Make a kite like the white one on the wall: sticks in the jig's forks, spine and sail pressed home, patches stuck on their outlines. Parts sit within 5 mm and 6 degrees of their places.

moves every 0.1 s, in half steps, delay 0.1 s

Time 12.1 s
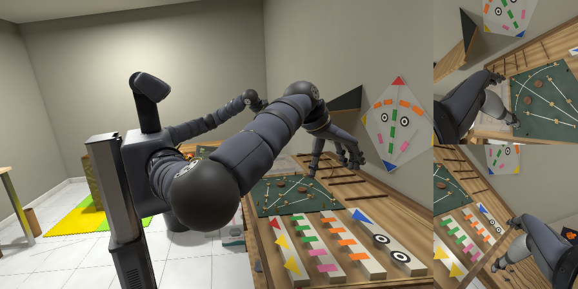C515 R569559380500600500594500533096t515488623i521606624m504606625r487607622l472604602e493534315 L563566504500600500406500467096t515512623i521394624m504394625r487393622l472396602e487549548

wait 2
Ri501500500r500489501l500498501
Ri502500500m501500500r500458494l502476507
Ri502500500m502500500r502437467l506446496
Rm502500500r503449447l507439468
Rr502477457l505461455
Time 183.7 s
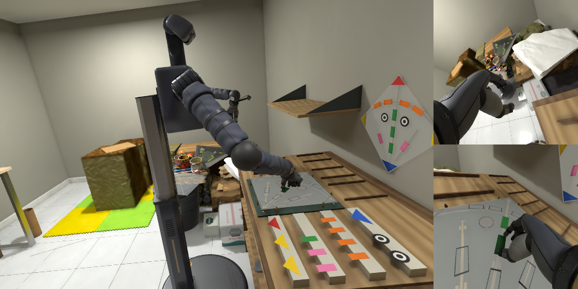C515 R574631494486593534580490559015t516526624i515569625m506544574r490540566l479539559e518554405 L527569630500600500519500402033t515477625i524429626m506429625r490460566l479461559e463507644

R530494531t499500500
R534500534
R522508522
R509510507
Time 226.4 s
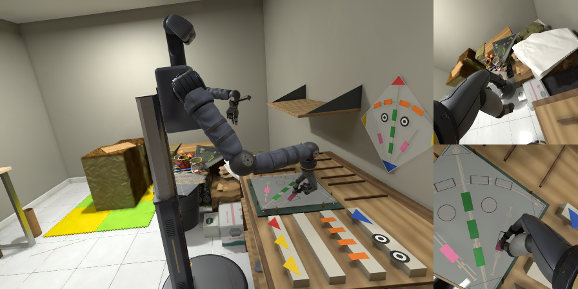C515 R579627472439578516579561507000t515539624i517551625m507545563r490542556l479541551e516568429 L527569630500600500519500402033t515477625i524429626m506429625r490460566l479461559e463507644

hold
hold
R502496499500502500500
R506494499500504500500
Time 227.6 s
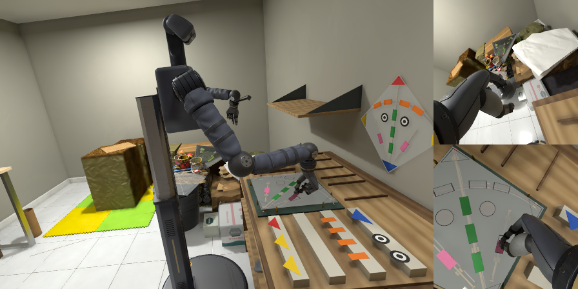C515 R581628473445581518583555507000t515539624i517551625m507545563r490542556l478541551e515569429 L527569630500600500519500402033t515477625i524429626m506429625r490460566l479461559e463507644

R492506498512498465500i500498499m500499504r500499503l501499503
R491506496512500465500t500501499m500499504r500499503l501499503
R491504496511500463500t500501500i500499500m500500503r500499503
R489504497513500460500m500500503r500499503l500499502
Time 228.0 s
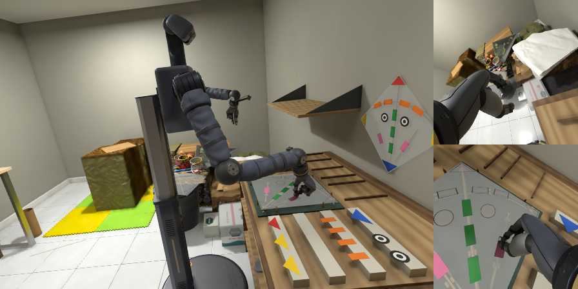C515 R580630472466591524594531512000t515538624i517551625m507544568r490542560l479540554e503572422 L527569630500600500519500402033t515477625i524429626m506429625r490460566l479461559e463507644

R489504497517500453500
R486508496517500450500m500500502r500500502l500500502
R486510496515500454500t501500500
R489510497509500472500m500500501
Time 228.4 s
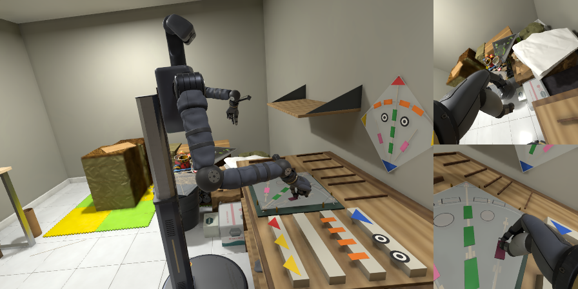C515 R579631472498594535599497514000t515538625i517551625m507544570r490541563l478540557e487574417 L527569630500600500519500402033t515477625i524429626m506429625r490460566l479461559e463507644

Rm500500501r500500501
R501510502
Ri500501500
R500508500i500501500
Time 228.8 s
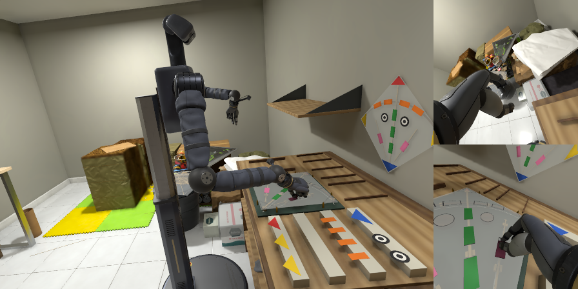C515 R579631472507593537598487514000t515537625i517550625m507544571r490541564l478540557e481574416 L527569630500600500519500402033t515477625i524429626m506429625r490460566l479461559e463507644

hold
R500506500498500504500l501500501
R508504502493500520500
R514502504489500537500
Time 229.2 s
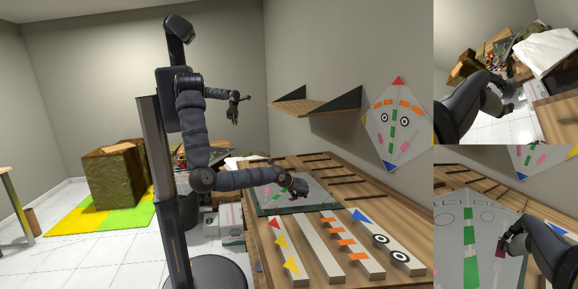C515 R578631472505593536598490514000t516538624i517551625m507544571r490541564l479540558e481574416 L527569630500600500519500402033t515477625i524429626m506429625r490460566l479461559e463507644

R512502505492500530500
Rm500500501
R498504501499500503500
R497506499
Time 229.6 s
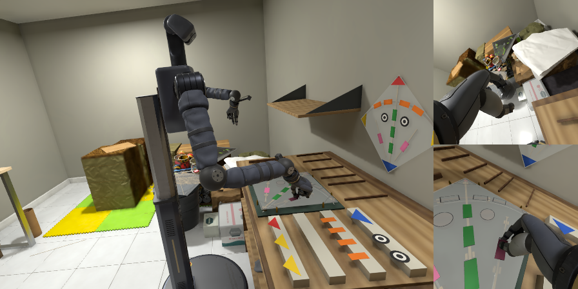C515 R580632472489594532599507514000t516538625i517551625m506544572r490541564l479540558e489574418 L527569630500600500519500402033t515477625i524429626m506429625r490460566l479461559e463507644

hold
Rt499500500
hold
hold
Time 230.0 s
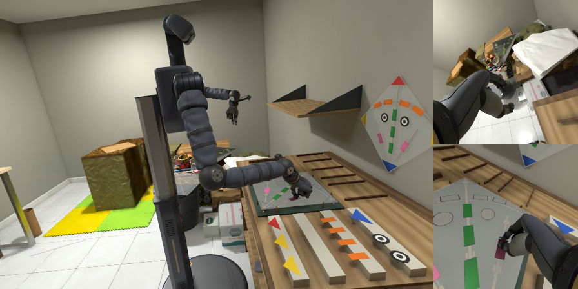C515 R580632472489594532599507514000t516538624i517552625m506544572r490541564l479540558e490574418 L527569630500600500519500402033t515477625i524429626m506429625r490460566l479461559e463507644

hold
R503504501t499500500
R507504500t500499500i500501500
R510504501t500498500i500503500
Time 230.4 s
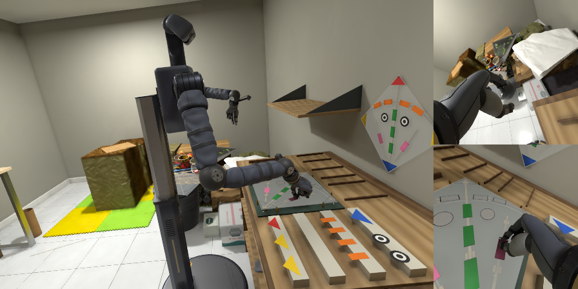C515 R580632472489594532599507514000t516537625i517552625m506544572r490541564l479540558e490574419 L527569630500600500519500402033t515477625i524429626m506429625r490460566l479461559e463507644

R512504500t500497500i499504500
R514504501t500496500i499506500
R514504501t499488499i498515500m500500501r500500501l500500501
R510504501t499488499i498517500
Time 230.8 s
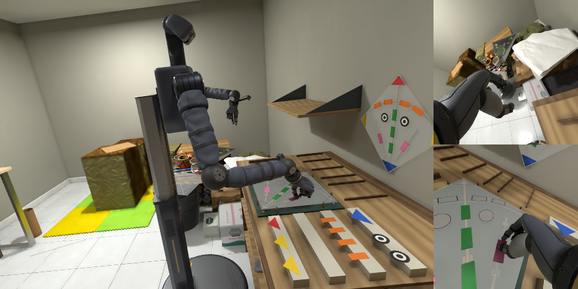C515 R582632472489594532599507514003t516531625i516555625m506544572r490541564l479540558e492574419 L527569630500600500519500402033t515477625i524429626m506429625r490460566l479461559e463507644

R507504500t498489499i498518500m500500501r500500502l500499501
Rt499497500i498516501m500500501r500499501
Rt500503500i499513501
Ri499510501
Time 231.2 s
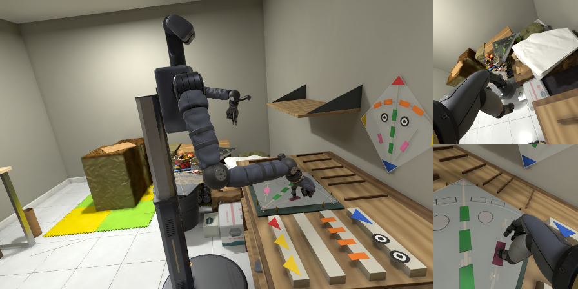C515 R583632473489594532599507514019t515522624i515569624m507544574r490540566l479539559e493574420 L527569630500600500519500402033t515477625i524429626m506429625r490460566l479461559e463507644

hold
Ri499507502
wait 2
Ri498506502
hold
R500504500
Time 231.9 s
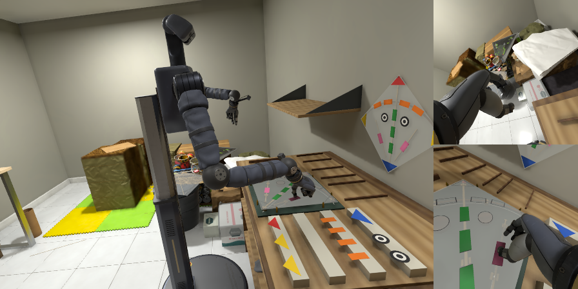C515 R583631473490594532599506514017t515525624i515570625m507544574r490540566l479539559e493574419 L527569630500600500519500402033t515477625i524429626m506429625r490460566l479461559e463507644

R496500498i499506501
R491496496i499505501
R479496492
R470500488i500499500
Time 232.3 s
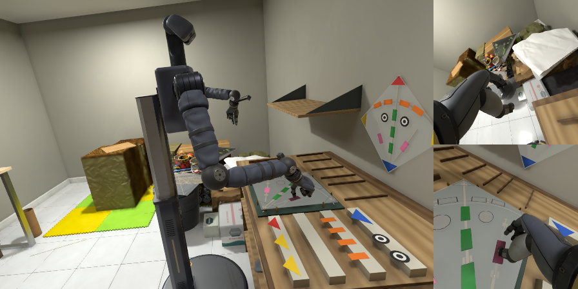C515 R582631472489594532599507514019t515525624i514575627m507544574r490540566l479539559e492574419 L527569630500600500519500402033t515477625i524429626m506429625r490460566l479461559e463507644

R476506491i501495499
R489512497i501494499
Ri501493499
hold
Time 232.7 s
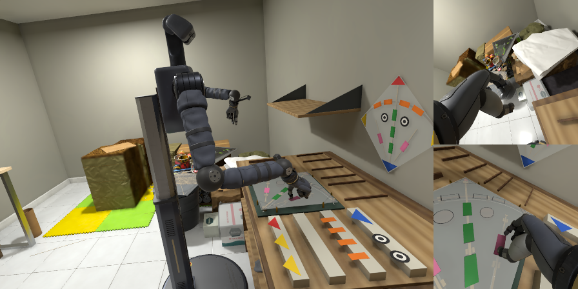C515 R578631471490594532599506514018t515525624i515572626m507544574r490540566l479539559e488573417 L527569630500600500519500402033t515477625i524429626m506429625r490460566l479461559e463507644

R501502502i501493499
R509498507
R530496512i500495499
R547498517i499500500
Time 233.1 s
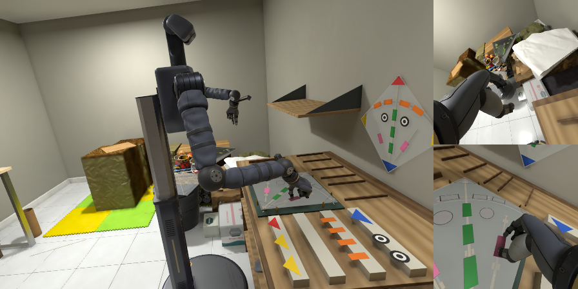C515 R581631472489594532599507514015t515525624i516566625m507544574r490540566l479539559e491574418 L527569630500600500519500402033t515477625i524429626m506429625r490460566l479461559e463507644

R537506511i499502500
R516510504
R503508501i500503500
Ri500505501
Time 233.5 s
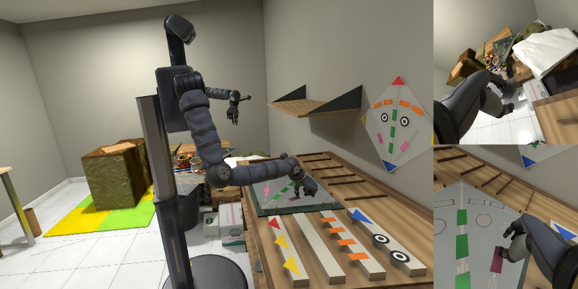C515 R586632473489594532599507514014t515525624i515564624m507544574r490540566l479539559e495574421 L527569631500600500519500402033t515477625i524429626m506429625r490460566l479461559e463507644

Ri499506502
Ri499506502
R500502500i499507502
R500484500i499508501
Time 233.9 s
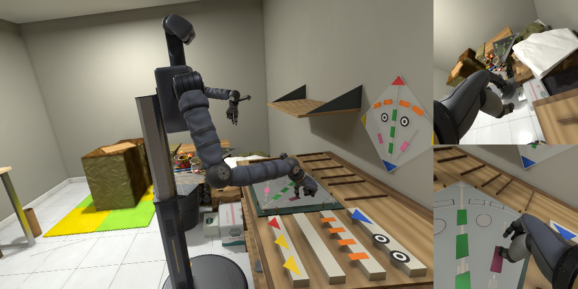C515 R586632473490594532599506514014t515525624i516564625m507544574r490540566l479539559e495574421 L527569630500600500519500402033t515477625i524429626m506429625r490460566l479461559e463507644

R500462500i499508501
R500438500i500501500
R497428499i500497500
R497434499
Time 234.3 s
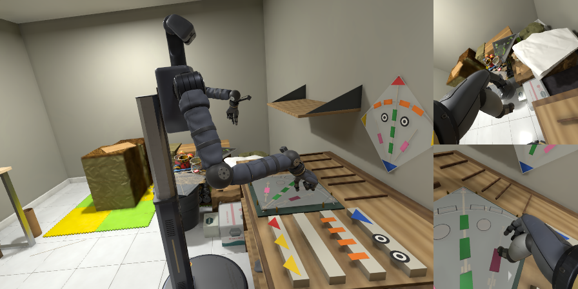C515 R586622473489594532599507514018t515525624i515571626m507544574r490540566l479539559e495573419 L527569630500600500519500402033t515477625i524429626m506429625r490460566l479461559e463507644

R500452500
R502474499
hold
R500500500
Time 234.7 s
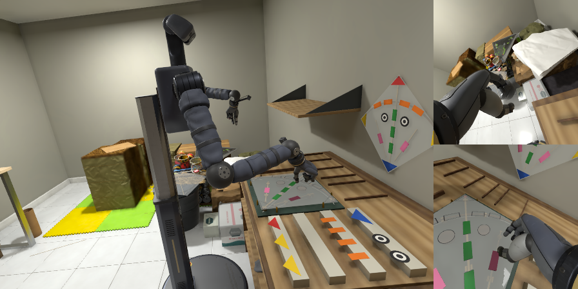C515 R586614473489594532599507514016t515525624i515569626m507544574r490540566l479539559e496572417 L527569630500600500519500402033t515477625i524429626m506429625r490460566l479461559e463507644

hold
B500500501
B500500508
B500500520
L498500501 B500500535
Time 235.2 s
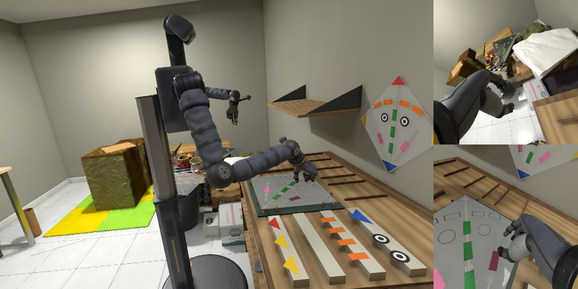C515 R586614474489594532599507515016t515525624i515569626m507544574r490540566l479539559e497572417 L526569631500600500519500402033t515477625i524429626m506429625r490460566l479461559e462507644

R499500503 B500500547
R499500505 L496500505 B500500558
B500500566
B500500572
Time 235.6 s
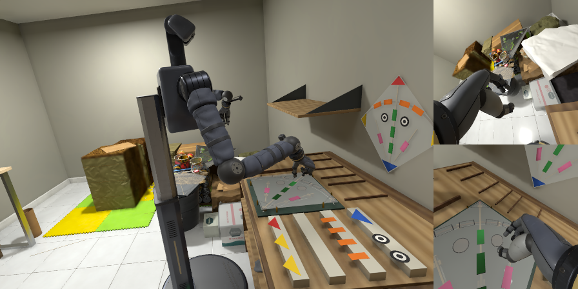C515 R589614492485594530596507527016t515525624i515569626m507544574r490540566l479539559e507572424 L509569640500600500532500405033t515477625i524429626m506429625r490460566l479461559e444507645

L499500498 B500500575
L499500498 B500500577
R500498500 B500500576
B500500572
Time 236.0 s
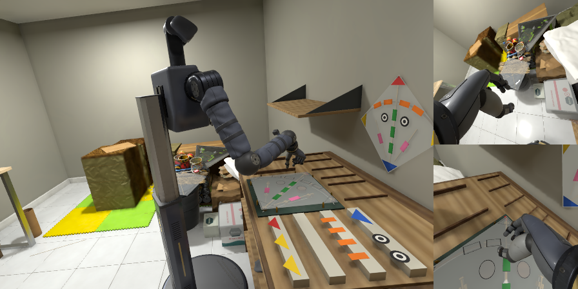C515 R587614528478594525586507550016t515525624i515569626m507544574r490540566l479539559e527572443 L473569651500600500554500416033t515477625i524429626m506429625r490460566l479461559e405507638

B500500565
B500500556
R501500497 B500500545
B500500533
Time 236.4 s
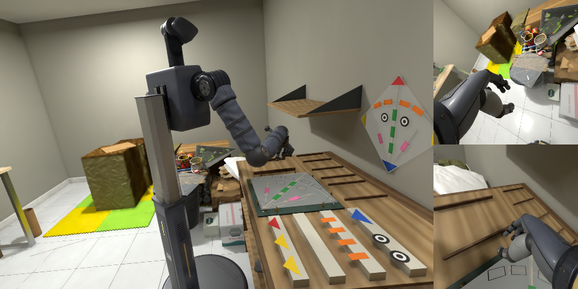C515 R580614553474594521576507565016t515525624i515569626m507544574r490540566l479539559e536572458 L446569653500600500569500427033t515477625i524429626m506429625r490460566l479461559e383507628

R502502496 L503500498 B500500520
hold
R502500496 L504500500
hold
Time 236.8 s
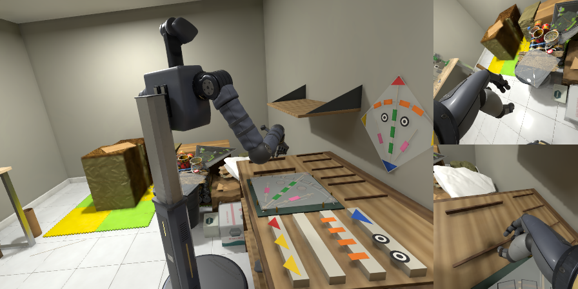C515 R578614559473594519572507569016t515525624i515569626m507544574r490540566l479539559e538572461 L438569652500600500572500431033t515477625i524429626m506429625r490460566l479461559e378507626

hold
hold
hold
R500502500 L500502500
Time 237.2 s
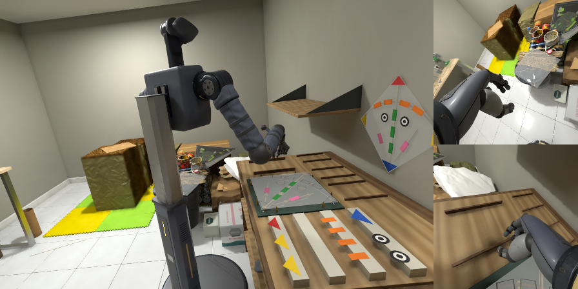C515 R578614559473594520572507569016t515525624i515569626m507544574r490540566l479539559e538572460 L439569652500600500572500431033t515477625i524429626m506429625r490460566l479461559e379507626

R500514500e500514500 L500514500e500514500
R500528500e500530500 L500530500e500530500
R500538500e500540500 L500538500e500540500
R500536500e500538500 L500534500e500538500
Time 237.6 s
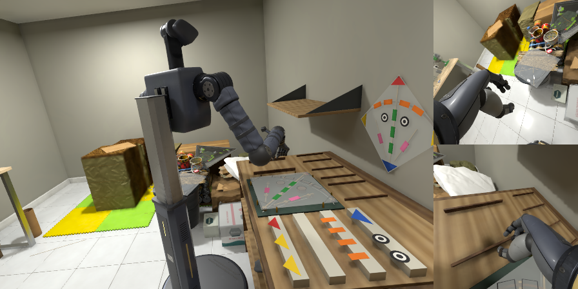C515 R578617558473594520572507569016t515525624i515569626m507544574r490540566l479539559e538575460 L439572652500600500572500431033t515477625i524429626m506429625r490460566l479461559e379510626

R500524500e500526500 L500524500e500526500
hold
hold
hold
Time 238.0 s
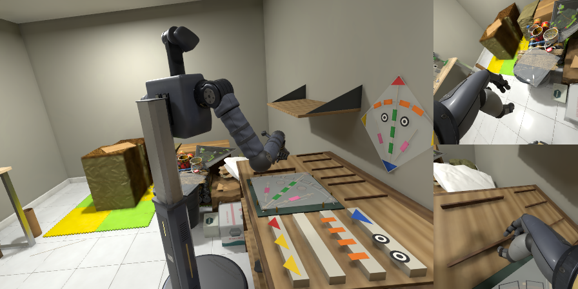C515 R578622559473594520572507569016t515525624i515569626m507544574r490540566l479539559e538580460 L439578652500600500572500431033t515477625i524429626m506429625r490460566l479461559e379516626

hold
hold
Re493506504
Re479514512
